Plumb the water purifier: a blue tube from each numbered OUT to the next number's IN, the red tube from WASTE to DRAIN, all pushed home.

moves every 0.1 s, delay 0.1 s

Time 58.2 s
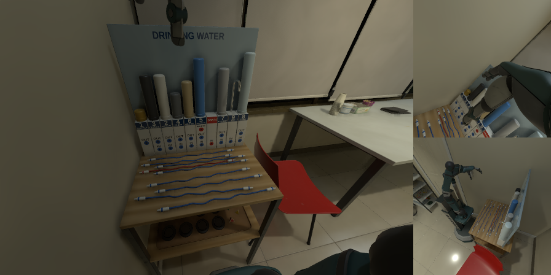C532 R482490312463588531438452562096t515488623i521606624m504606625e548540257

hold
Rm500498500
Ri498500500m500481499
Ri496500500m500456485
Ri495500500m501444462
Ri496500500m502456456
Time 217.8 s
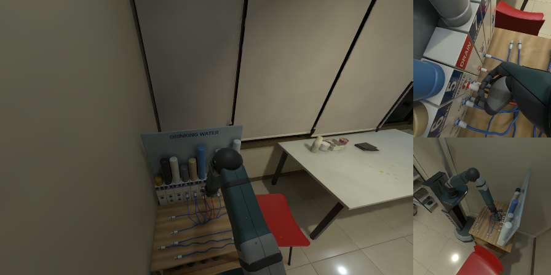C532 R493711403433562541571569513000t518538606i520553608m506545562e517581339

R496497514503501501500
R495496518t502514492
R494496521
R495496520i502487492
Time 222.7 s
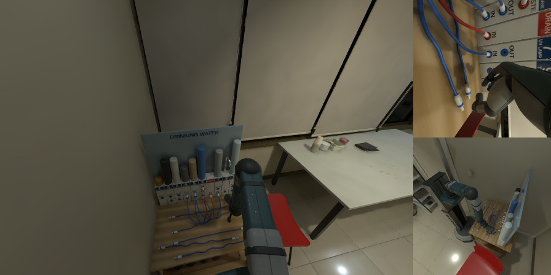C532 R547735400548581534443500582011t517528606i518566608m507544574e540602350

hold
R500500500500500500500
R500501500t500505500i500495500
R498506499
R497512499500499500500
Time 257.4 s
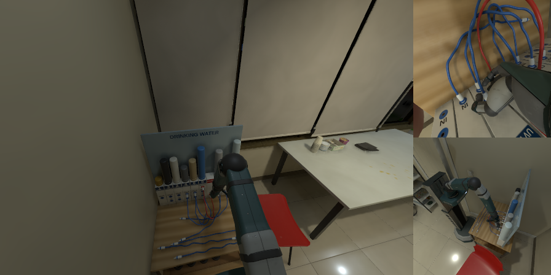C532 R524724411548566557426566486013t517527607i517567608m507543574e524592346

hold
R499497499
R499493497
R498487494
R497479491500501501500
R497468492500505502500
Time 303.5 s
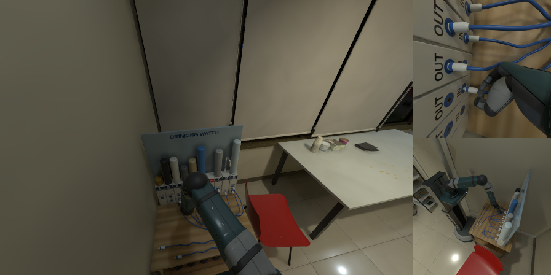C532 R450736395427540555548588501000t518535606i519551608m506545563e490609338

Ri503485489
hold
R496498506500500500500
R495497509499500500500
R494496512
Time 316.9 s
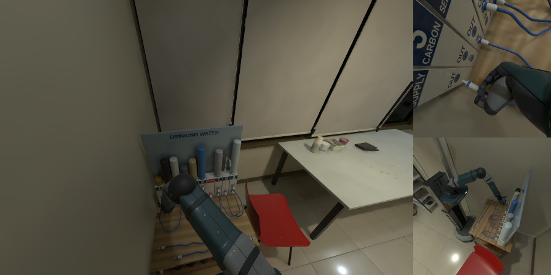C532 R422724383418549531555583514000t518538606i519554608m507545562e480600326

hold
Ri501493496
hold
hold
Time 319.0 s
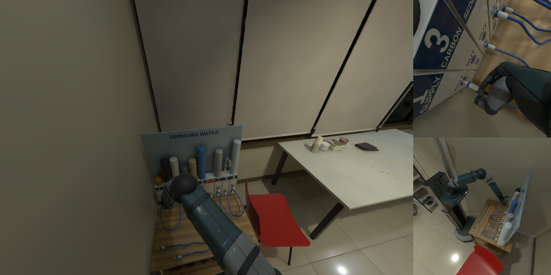C532 R422723387420553527558580517000t518538607i519554608m507545562e481601328

R498499506500500500500t501508495i502492495
R498499506t501510494i502490494
R498499506t501511493i502489493
Rt501513493i502488493
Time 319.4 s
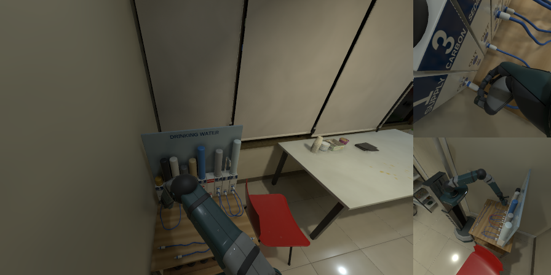C532 R422723389420554527559579517000t519538607i520554608m507545562e481602329

Rt501514492i502487492
Rt501515491i502486491
hold
hold
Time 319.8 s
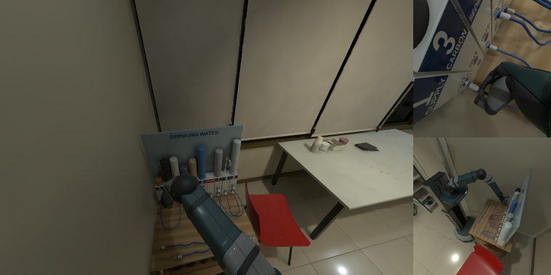C532 R422723389420553527559579517000t518538607i519553608m507545562e481602329

R498499506
R497499508501499500500
R495498511
R493497514500500500500
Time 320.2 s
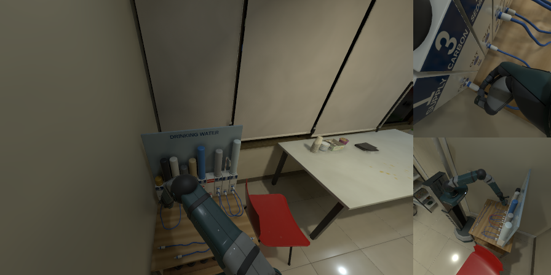C532 R421723390420554526559579518000t518538606i519553608m507545562e481602329

R492497516
R493497515
R492496515
R492496514
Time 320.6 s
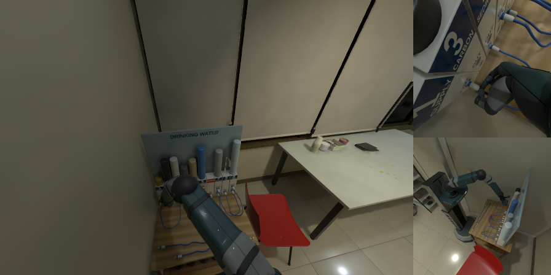C532 R421723392420555526560578517000t518539606i519554608m507545562e481603331

R497498507
R501500501
R501500499
hold
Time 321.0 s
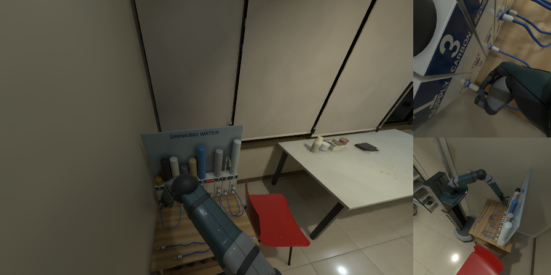C532 R422723391420554527559579518000t518538607i519553608m507545562e481602329

hold
R500500500
hold
hold
hold
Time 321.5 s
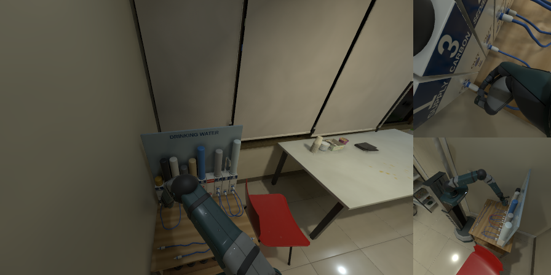C532 R422723390420554527559579518000t518538607i519553608m507545562e481602329

hold
hold
hold
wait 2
Rt501513492i502489492m500500501
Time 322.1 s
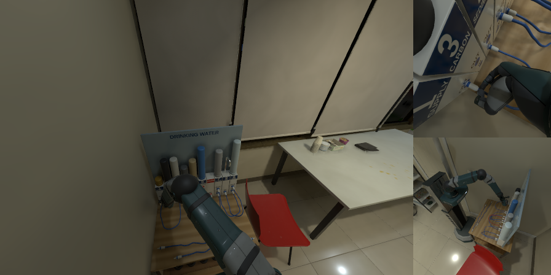C532 R422723390420554527559579518000t518538607i519553608m507545562e481602329

R499500500t501504496i501498496m500498504
Rt500495499i499507499m500500508
Rt499492500i498510500m500499510
Rt499490501i498510501m500499507
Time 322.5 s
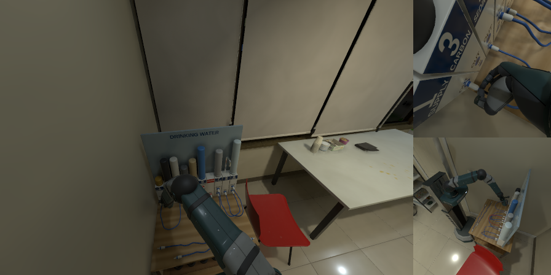C532 R421723390420554527559579518000t518538606i519555607m507544566e481602329

Rt499494501i499506501
Rt500498500i500502500m500500502
hold
Rt500501500i500499500
hold
R502497499
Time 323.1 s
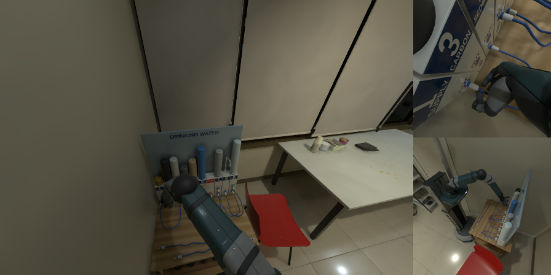C532 R421723390420554527559579518009t518530606i518564608m507543574e481602329

R504493498
R507489494501498500500
R509484489502496499500
R512488480505489498500
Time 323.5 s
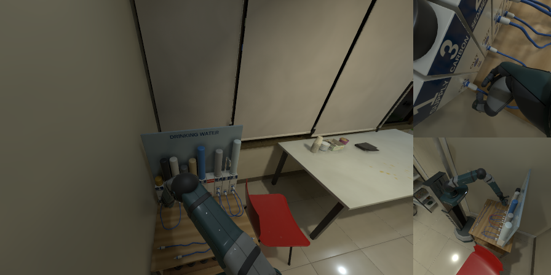C532 R423721388420553526559579519008t518530606i518564608m507543574e482599328

R512497472510481497500
R512505463515473495500
R513508457519467493500
R514510454521465492500
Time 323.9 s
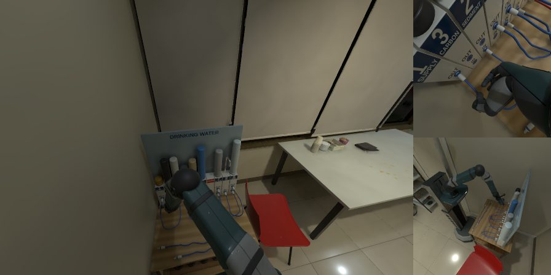C532 R428719377417555512554572544008t518530606i518564608m507543574e483592326

R514510453522465491500
R513510453522466491500
R513510453523466490500
R511513457523468491500
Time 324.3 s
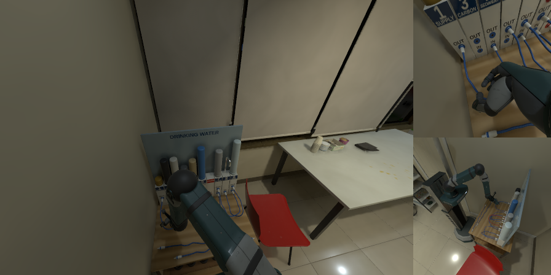C532 R435723356425565490527544585008t518530606i518564608m507543574e480592323

R509518462521472492500
R507522468518476493500
R506522475516481494500
R504519482512485495500
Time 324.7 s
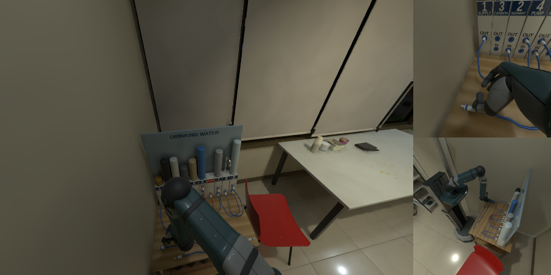C532 R440731340440579484491513599008t518530606i518564608m507543574e475600322

R502516488508490497500
R501510493505494498500
hold
hold
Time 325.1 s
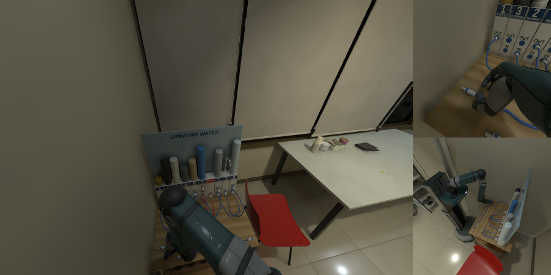C532 R442738334447584486475500597008t518530606i518564608m507543574e472608321

R499501500
R497507499
R495513499500499500500
R495515499
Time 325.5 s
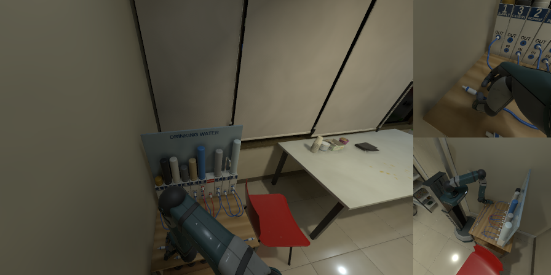C532 R441739334447584486475500597008t518530606i518564608m507543574e471610321

R497514500
R499511500
R500507500
R501504500
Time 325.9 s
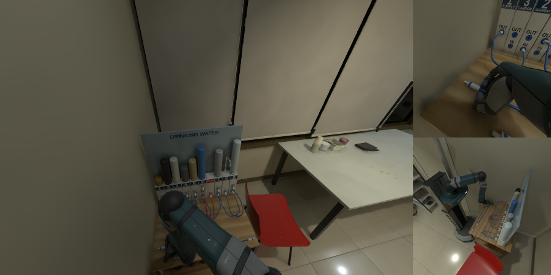C532 R440745334447584486474500596008t518530606i518564608m507543574e470615321

hold
hold
hold
Rt499504501i500496501
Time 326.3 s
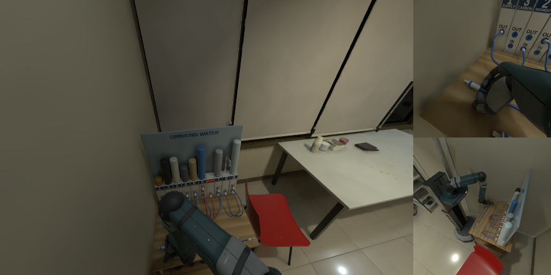C532 R440745334447584486474500596008t518530606i518563607m507543574e470616321

hold
Ri500495500
Rt499503500i500495500
Ri500495500
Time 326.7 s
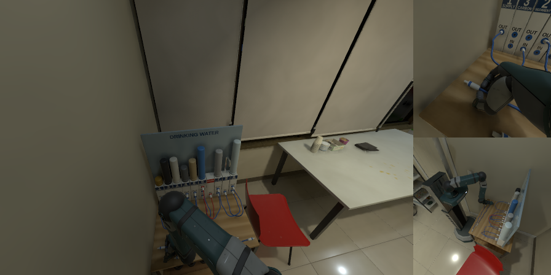C532 R440745334447584486474500596003t519533607i518560608m507543574e470616321

Rt499502500i501495501
Rt499497500i501496500
Ri501496500
R500503499t499498500i499500500
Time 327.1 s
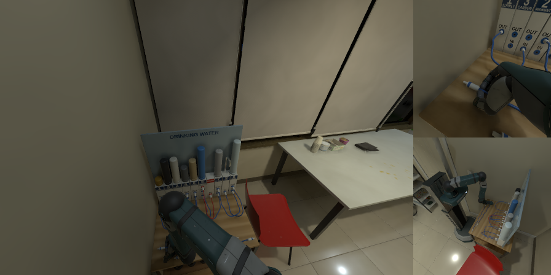C532 R440745334447584486474500597000t519535606i519555608m507543574e470616321

Rt499504498i500497498m500500499
Rt500510496i501492495m500500497
Rt501514494i503488493
Rt501513494m500500497
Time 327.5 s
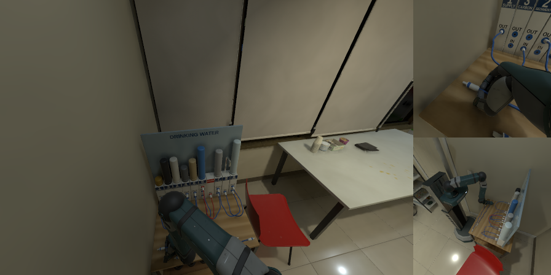C532 R440746334447584486474500596000t519535605i519553607m507543574e470616321

R501498499m500500497
R501492499t501513494m500500497
R500483501499501501500t500512494i502489494m500500497
R501476503497504501500t500508496i501492496m500500497
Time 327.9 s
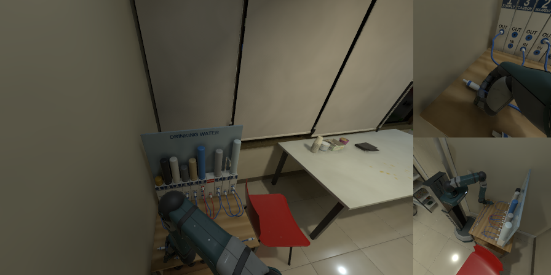C532 R440744334448584486474500596000t519537605i519552607m507544569e471614321

R504471511491511503500t500505498i501494498m500500497
R506470522486518506500t500506497i501494497m500500497
R508472533482526508500m500500497
R511476541479531509500t500508496i501493496
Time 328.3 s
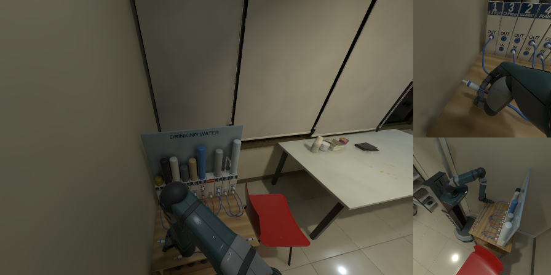C532 R441733339441579485489511599000t518536606i519552608m507544566e474602322

R512478545478534510500t500509495i502491495m500501498
R513479547478535510500t500511495i502490494
R514480548479536510500t501512494i503489493
R514480548480536510500t501513493i503488492
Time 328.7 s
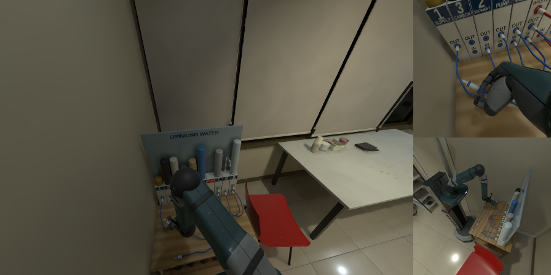C532 R445722357425566494531543585000t518536606i519552608m507544563e484590326

R514480548481536510500t501515492i503486491
R513481548482536510500
R511497538484531508500
R507515525488524506500
